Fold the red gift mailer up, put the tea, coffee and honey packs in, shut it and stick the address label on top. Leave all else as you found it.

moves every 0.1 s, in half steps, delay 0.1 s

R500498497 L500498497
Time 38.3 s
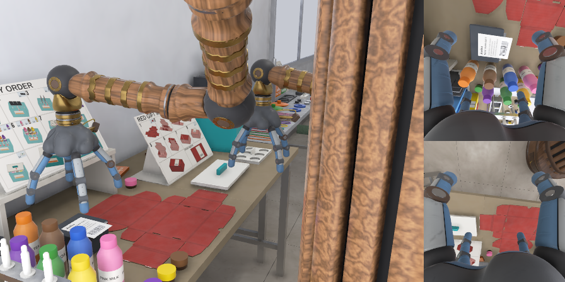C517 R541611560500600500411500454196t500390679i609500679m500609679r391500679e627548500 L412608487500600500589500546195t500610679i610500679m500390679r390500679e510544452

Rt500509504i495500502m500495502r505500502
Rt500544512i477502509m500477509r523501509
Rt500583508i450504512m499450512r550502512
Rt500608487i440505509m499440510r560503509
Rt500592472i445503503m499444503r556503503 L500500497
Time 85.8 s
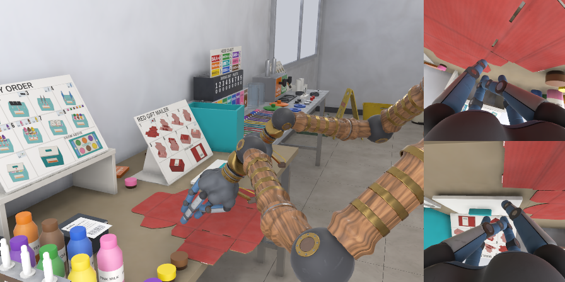C517 R528639609449579535415462462000t500527661i532505690m499536690r468504690e662600614 L488642517444580522559557443000t500472660i532495690m499465690r468496690e550604401

hold
R490468503494500500500 L506476507496504495500m500502500
R479444506487498499500 L515458517493510489500
R475456507479496498500 L530470525488516485500m500502500
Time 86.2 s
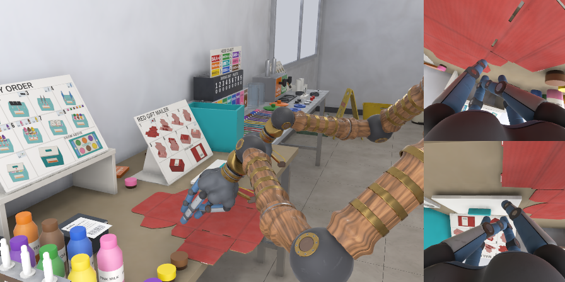C517 R526635609449580533415461464000t500527661i532505690m499536690r468504690e659598615 L489639518447582522559555441000t500472660i532495690m499464690r468496690e547600402

R475482507470496498500 L543496528484520479500t500500499m500504499
R474492503465496499500 L549506528483522478500e469470540
R474492503465494499500 L549508528483522476500
R474492503464494497500 L549508526483522476500t500499499
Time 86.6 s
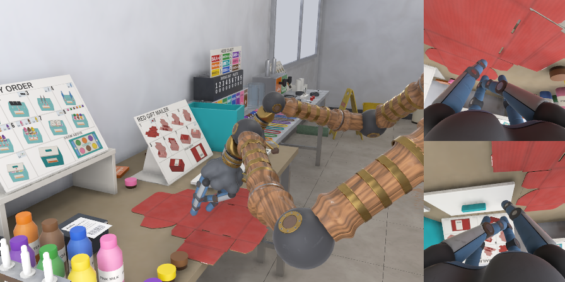C517 R520632610450586512415456470000t500527661i532505690m499536690r468504690e655595616 L499639524463591519556538427000t500473660i532495690m499465690r468496690e541594411

R474494503464494497500 L549508528483522478500t500498499
R476494502466494499500e469482502 L549508528483522478500m500502500
R476494502466496499500e469482500 L551508527483522476500t500499499
R474494503465496499500e462484496 L549508528483522476500
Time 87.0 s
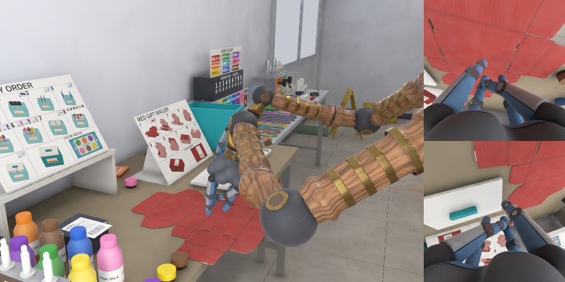C517 R514631610453587487415451479000t500527661i532505690m499536690r468504690e649591617 L510641530482598511548519414000t500472660i532495690m499464690r468496690e537590422

R473496501465494499500 L547512527483522478500
R474496503466494499500 L539528522486518481500
R474496503466496497500 L531542514491512488500
R473496501466496497500 L520536505501506504500
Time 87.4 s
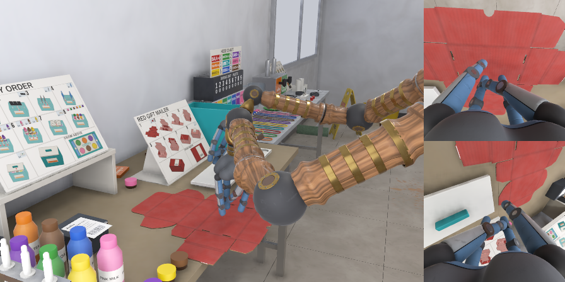C517 R508630610455581463415448489000t500527661i532505690m499536690r468504690e640588615 L520646535498600501536502407000t500473660i532495690m499464691r468496690e537588433

R475496499466496499500 L512520497509502518500
R475496499466496499500 L512508491514500527500e508518462
R475496501466496499500 L514504490515500531500i501500500
R478496502470496498500 L511504493514500529500i502501500
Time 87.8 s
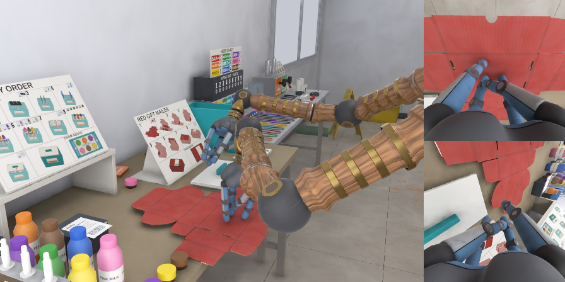C517 R502629610458569441414449500000t500527661i532505690m499536690r468504690e627582611 L522650535484598507533512407000t500473660i532494690m499464691r468496690e539593425

R480498501474496497500 L509504493511500524500
R483498498479498498500 L509504493511500524500i501501500
L509506493512500528500
R501496496 L508508492515500533500t500499499
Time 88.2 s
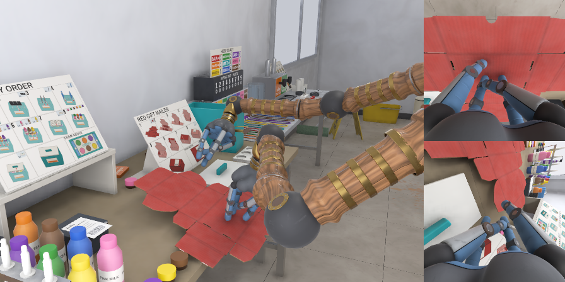C517 R498629610461557428413451508000t500527661i532505690m499536690r468504690e614574606 L524651535466593516529527408000t500473660i532495689m499464691r468496690e542597419

R504496499 L508510492516500535500i500501500m501504499e515518471
R501498498500500500500 L507512494515498533500m500505498e514516475
L505512495515498533500m500506498
R499500490 L505512495513500532500r502500499
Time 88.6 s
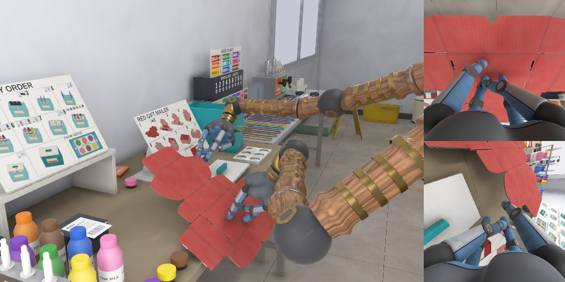C517 R498628610461557428413451508000t500527661i532505690m499536690r468504690e614573606 L525652534445579527521544413000t500473660i532495689m499466690r468496690e546601412

R485498461 L501508496507500519500m500502500
R471498431 Lm500499500r500500499
R465498418 Lm500501500r498500500
R465496418e490514480 L494502500498498499500
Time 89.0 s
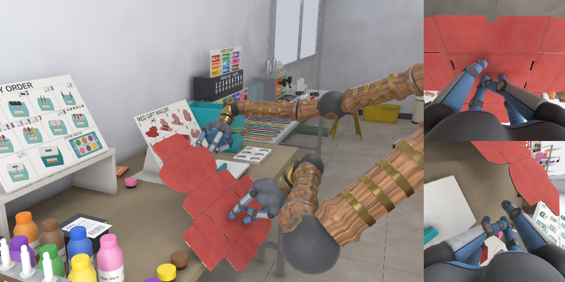C517 R493629600461557428413451507000t500527661i532505690m499536690r468504690e614578603 L526652534437571530515550415000t500473660i532495689m499466690r470496689e547602411

R466498420 L490500501492498488500r499500500
R470496427i502500500 L486498502487500477500t500500499m501502500
R481498453 L485498504485500469500
L483500505483498467500m501502499r499500501e478476533
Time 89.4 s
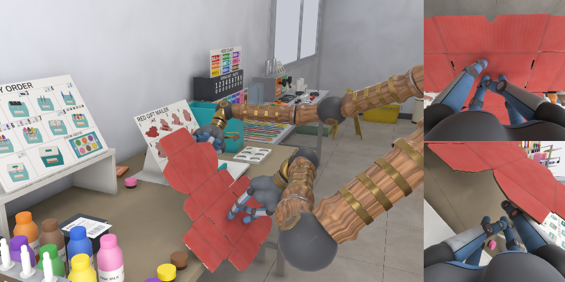C517 R486628584461557428413451507000t500527661i531505690m499536690r468504690e611580599 L525652534446580526521543412000t500474660i532495689m498467690r469497689e545600414

L485500504483498467500i500499500e477474537
L485502504483498467500r500499500
L485506504482498465500m501500500r497499501
L485506504484500465500t500499499m501499501
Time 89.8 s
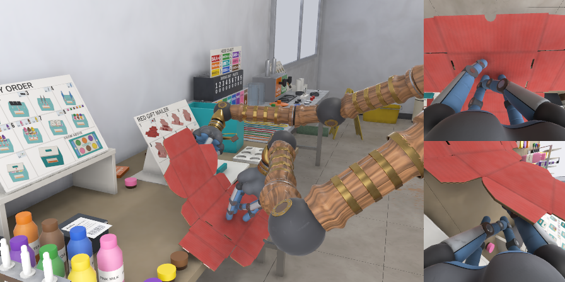C517 R486629584461557428413451508000t500527661i532505690m499536690r468504690e611581599 L523651535465592516529527408000t500474660i532495689m499467689r470497689e541595421

L486508502485500467500r496499501
Ri500501500 L486510504483500467500m501500501
L486510504482500465500m501503499r495499501
L488512503485496469500m501502499
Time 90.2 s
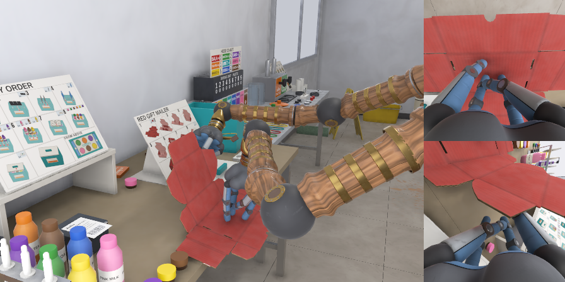C517 R486628584461557428413451508000t500527661i532506689m499536690r468504690e612581599 L521650536489599506533509406000t500474660i532494689m499467690r469497689e538591430

Ri501499500 L493512504491482482500t500499499i499501500r495499501e497488534
L497512505496468495500t500499499m500503499
L500512506500462500500i499498500m500501500
Ri502498501 L498512507502462501500r494500501
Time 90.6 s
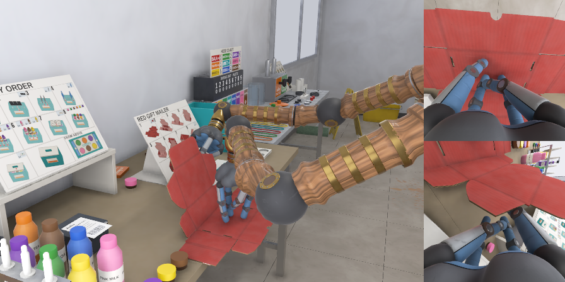C517 R486629584461557428413451508000t500527661i531506689m499536690r468504690e612581599 L520651537499600500548501412000t500474660i531498689m500468689r469496689e538590435

L498512507502462501500i501496500
L498512507502460501500i502495501m500502500
L497512505505462505500i504494501m500504499
L499512504509464510500i505493501m500502499r496502501e514520492
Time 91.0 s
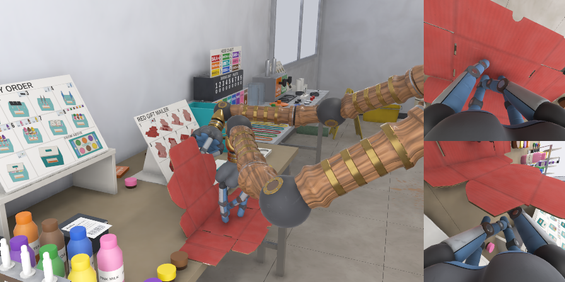C517 R486628584461557428413451508000t500527661i533506690m499536690r468504690e612581599 L519651539497600501571503429000t500474660i528499689m499466690r467494689e541594436

L501514502512468515500i505492501m500500499r497503501
L502514501514470519500i506494501
L502516499516470521500i507495501m500496501r497504501
L500516500516472520500t500499499m500494501r499505501
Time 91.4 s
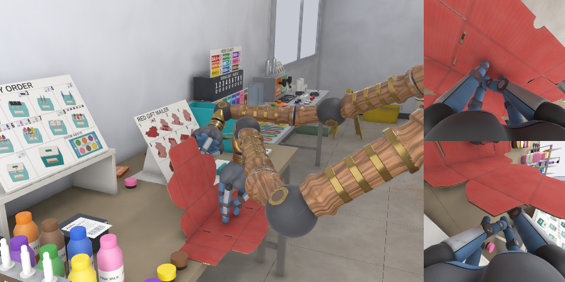C517 R486628584461557428413451508000t500527661i532505690m499536690r468504690e612580599 L519651540484598508584518448000t500473660i527495689m499466689r466494690e545599431

L504520499515482525500i507497501
L506522498517492531500t500498499i504501500m500503500r497505501
L507522496519498532500t500497498i501503500r501505500e530536457
L507524494519500532500t500498499i501504500r503506499e529534453
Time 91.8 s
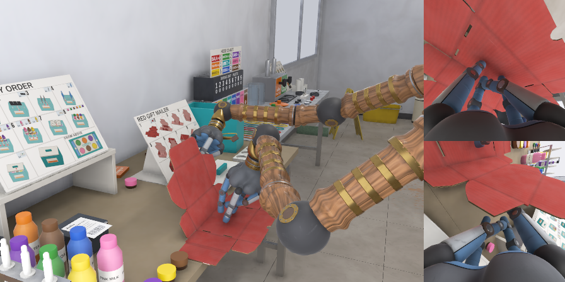C517 R486628584461557428413451508000t500527661i532505690m499536690r468504690e612580599 L519651540462591516582541461000t500472659i533491689m499462690r468494690e550606425

Ri501499500 L505524495519500532500t500499500i501504500m500501500r504507499e532534456
L505524496519500532500i500505500m500501500r502507499e534534459
L505524496519500530500r497508500e534530464
Ri502499500 L505524496517500531500i498505500r493509501e530526467
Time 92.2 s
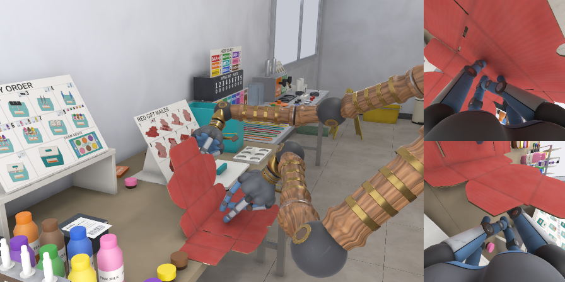C517 R486628584461557428413451508000t500527661i532505689m499536690r468504690e612580599 L520653540440575527568566468000t500471659i533492689m499462690r471493689e556612416

L503522497514500529500i498506500
L501520498513502523500i498506500m500503499r493511501
L501518498508502514500i499507500r494512501
L499514496504500507500r497512501
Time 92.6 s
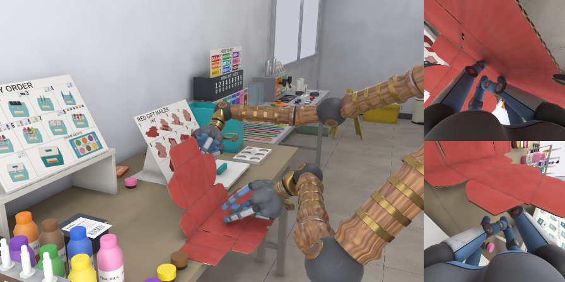C517 R486628584461557428413451508000t500527661i532505689m499536690r468504690e612580599 L521654540426558535552581475000t500471659i531492689m499463690r468493689e561616412

Ri501500500 L499512498502500501500t500499499i501507501m500502500r497513501
Li500508501m500507499r497514501
Ri500499500 Li501508501m500506499
Ri500499500 Lm500503500r497515501
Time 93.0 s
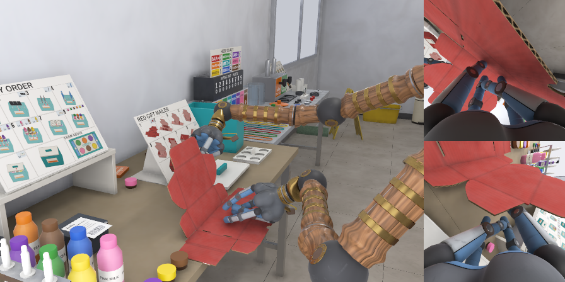C517 R486628584461557428413451508000t500527661i531505689m499536690r468504690e612580599 L521654540424555536550584477000t500471659i530493689m499464690r468493689e562616411

L497512497t500497497i503509501m500503499r498516501
L495516497498496494500t500500499
R503500495502498499500i500499500 L494520500498494494500i501509500r495517501
R503506489508492492500 L494522500t500498498i500510500m500502500r494518501
R509510481516486483500i500500501 Lt500499500i501510500m500501500r494519501
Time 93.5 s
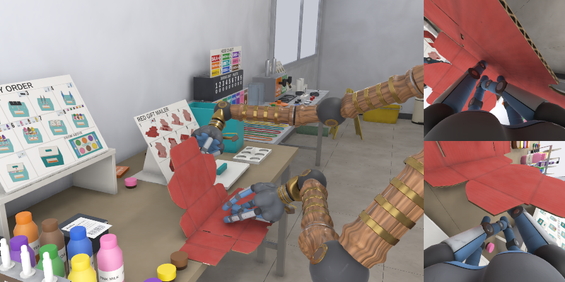C517 R487628584463558428413452506000t500527661i531505689m499536690r468504690e609578599 L521654540424555534550584478000t500472659i531493689m499464690r469493689e562617412

R524504475522486482500 Li504511500r494520501
R546498471524490483500i502499501 Lt500498498m500503499
R560496469527496484500i503499501e549518536 Lt500500499r493521501
R564498468529498486500i500499500 Li500512500m500502500r492522501
